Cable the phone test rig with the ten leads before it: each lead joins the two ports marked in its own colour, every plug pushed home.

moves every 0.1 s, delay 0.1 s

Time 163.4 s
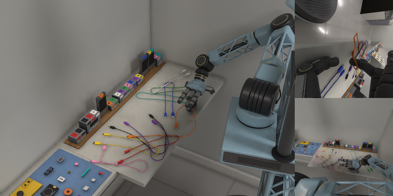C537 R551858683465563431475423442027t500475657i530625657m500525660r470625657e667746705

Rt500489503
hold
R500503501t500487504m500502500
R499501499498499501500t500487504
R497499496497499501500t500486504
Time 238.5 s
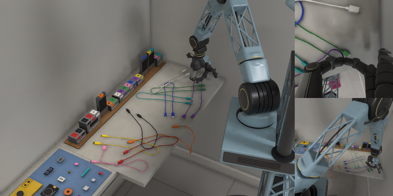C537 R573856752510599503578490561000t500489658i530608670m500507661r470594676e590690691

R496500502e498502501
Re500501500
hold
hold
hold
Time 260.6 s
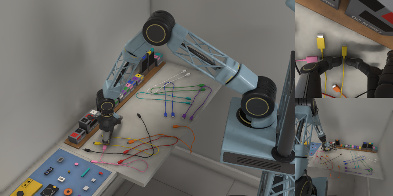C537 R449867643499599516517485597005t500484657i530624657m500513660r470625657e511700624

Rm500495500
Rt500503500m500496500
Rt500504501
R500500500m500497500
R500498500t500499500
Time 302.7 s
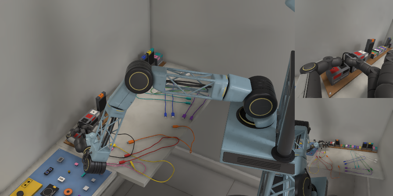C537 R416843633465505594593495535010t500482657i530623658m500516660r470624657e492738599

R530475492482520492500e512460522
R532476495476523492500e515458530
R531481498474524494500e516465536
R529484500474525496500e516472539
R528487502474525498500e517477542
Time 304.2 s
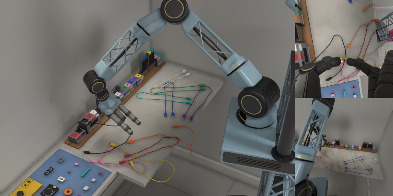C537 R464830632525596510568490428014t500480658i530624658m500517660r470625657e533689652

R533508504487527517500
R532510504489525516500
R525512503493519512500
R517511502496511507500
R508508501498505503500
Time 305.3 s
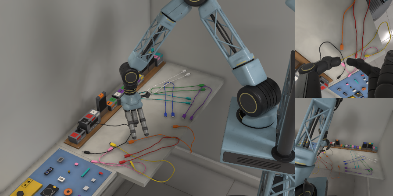C537 R478836633501599490538490408014t500480658i530624658m500517660r470625657e552679660

R500503499
R500509499
R499522499
R499535499
R499540499
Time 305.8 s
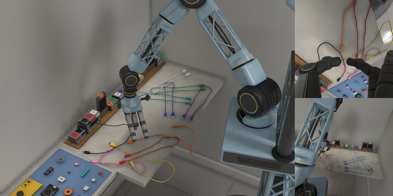C537 R478844633501599490538490408014t500480658i530624658m500517660r470625657e547684661

R500537499
R500526500500500501500
R500517500
hold
R501502500
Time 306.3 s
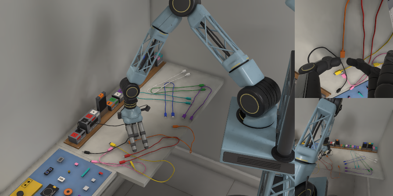C537 R478857633500599490538490408014t500480658i530624658m500517660r470625657e539691662

hold
hold
hold
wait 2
R503504501
R506508502
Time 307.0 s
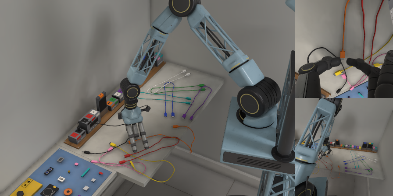C537 R478857633500599490538491408014t500480658i530624658m500517660r470625657e539691662

R508510503
R507510503
R507511503
R506511502
R503509501
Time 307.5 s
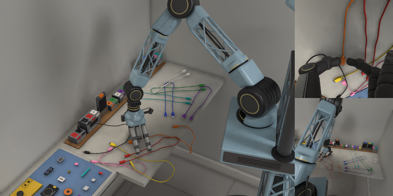C537 R482863634500599490538490408014t500480658i530624658m500517660r470625657e538694662

R502508501
R501508501
R500507500
R499505500
R500504500
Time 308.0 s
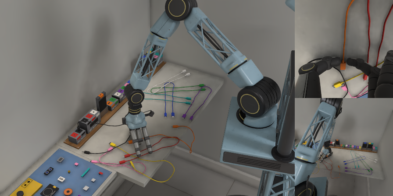C537 R482867634500599490538490408014t500480658i530624658m500517660r470625657e536696663

R500504500
R500503500
R500503499
hold
Rt500499502
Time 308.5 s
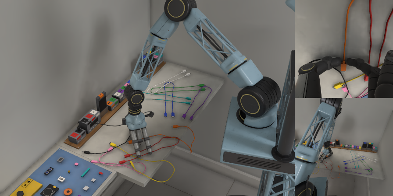C537 R482868635500600490538491408013t500481656i530624658m500517660r470625657e535696662

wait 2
R501502499t500499503
R501501499t500500502m500499500
Rt500504501m500495500
hold
Rt500504500m500495500
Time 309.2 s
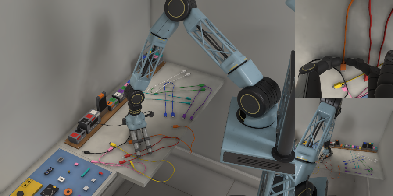C537 R482867635500600490538491408007t500483657i530624658m500514660r470625657e535696662

Rt500503500m500495500
Rt500503501m500495500
Rt500503501m500495500
Rt500503501m500497500
Rt500502499m500495497r500499501
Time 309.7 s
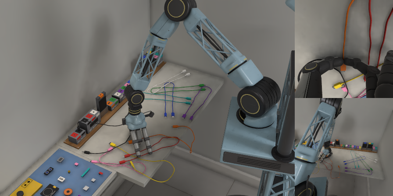C537 R482867635500600490538491408000t500487658i530624658m500509661r470625657e535696662

Rt500502499i500499501m500494497r500497503
Ri500498501r500495504
Ri500498502r500497503
hold
Ri500497503r500498502
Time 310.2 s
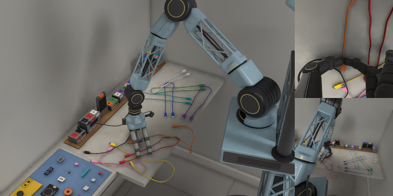C537 R482867634500600490538491408000t500487657i530622659m500508660r470621660e535696662

Ri500499501r500499500
R500499500
R500496500
R500493500t500503499
R500490500m500494497
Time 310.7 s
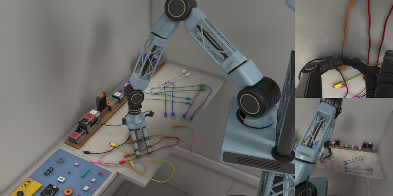C537 R482866635500599490538491408000t500487658i530621661m500508660r470615665e536695662

R500486500t500504498i500498501r500504497
R500483500i500497502m500493496r500503497
R501481500t500505497i500497502m500492495r500502498
R501480500i500493505m500491495r500499500
R500480500t500506497i500492506m500490494r500494504
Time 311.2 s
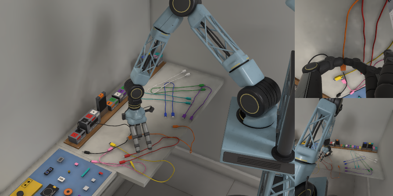C537 R482857634500599490538491408000t500487658i530616664m500507660r470616664e541689662

R501484500i500492505r500492505
R500490500t500507496i500494504m500489493r500492505
Ri500495503m500488493r500493504
Rt500508496i500495503m500487492r500494504
Ri500495503r500495503
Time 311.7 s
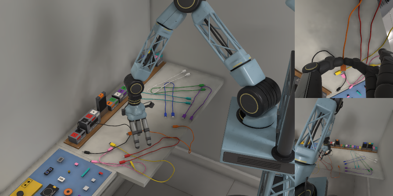C537 R482852635500599490538491408000t500487658i530606671m500507660r470606670e544687662

Rt500509495i500495503m500486491r500496503
Ri500495502m500485491r500496502
Rt500509494i500496502m500484490r500496502
Rt500510494i500496502m500483489r500495502
Ri500497502r500496502
Ri500496502r500496502
R500499500500501500500
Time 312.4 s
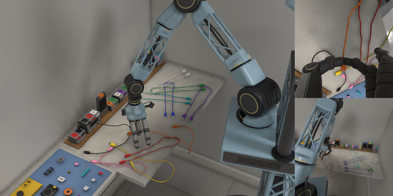C537 R482853635500599490538490408000t500487658i530597675m500507661r470597675e544687662

R501492503500504499500
R502484506500509499500
R502482510500520498500
R502484512500530497500t500511493i500499500m500481488
R502488512499535496500t500513492m500478485
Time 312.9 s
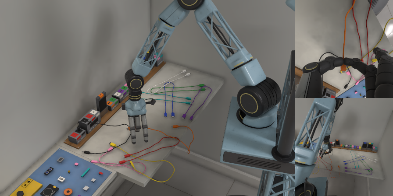C537 R483846638500599490511490401000t500487658i530595676m500507661r470596676e548681660

R502489513500536496500t500514491m500477484
R502491513500536496500i500502499r500501499
R500492512500536496500t500512493i500505498m500481487r500504498
R501493512500536496500t500510494i500508496m500484490r500507496
R501493513500535497500t500508496i500510495m500488493r500510495
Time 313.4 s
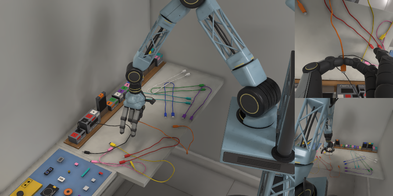C537 R484841645501599489447491416000t500487658i530599674m500507661r470599674e549676653

R501493513500535497500t500505497i500510494m500491495r500510495
R500494513500536496500t500504498i500510494m500494496r500510494
R499494514500536496500i500509494m500493496r500508495
R499494513500535496500
R500494513501535497500t500505497i500504498m500491495r500504497
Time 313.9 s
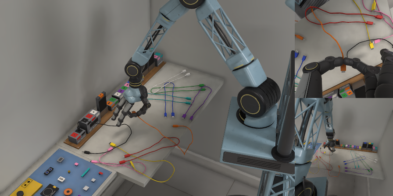C537 R484838652500599489406497465000t500487659i530613666m500507661r470613666e548673647

R500495514501535498500t500506496m500491494
R499495514501536499500m500490494r500501499
R500495515501536500500t500507496m500489493
R499495514502536501500m500488493r500499501
R499495515502535502500t500508495i500500499m500488492
